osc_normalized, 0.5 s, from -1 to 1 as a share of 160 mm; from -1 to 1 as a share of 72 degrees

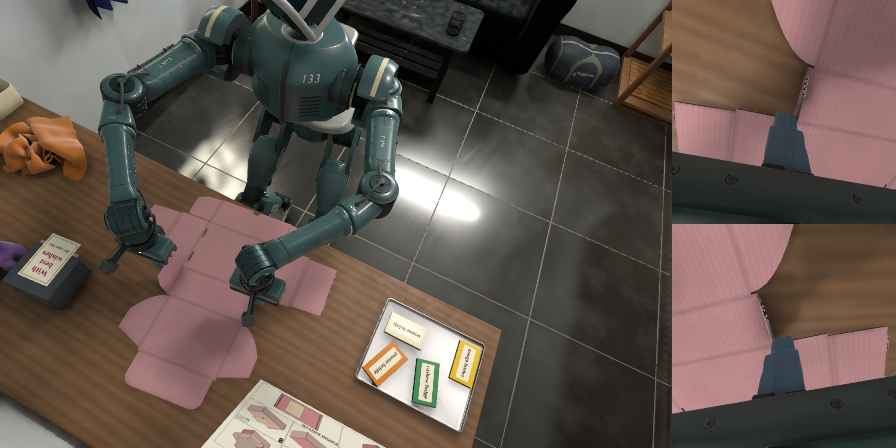R 603 -127 78, 0 2 -100, 0 -100 -2, 0. L 601 130 73, 1 -2 -100, 0 -100 2, 0. Base. Camera 850 302 974, -49 -7 -87, -33 94 11

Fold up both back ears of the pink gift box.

[-0.005, 0.286, -0.169, 0.201, 0.004, -0.001, 1.00, 0.001, -0.284, -0.167, -0.207, -0.003, -0.002, 1.00, 0.000, 0.000, 0.000]
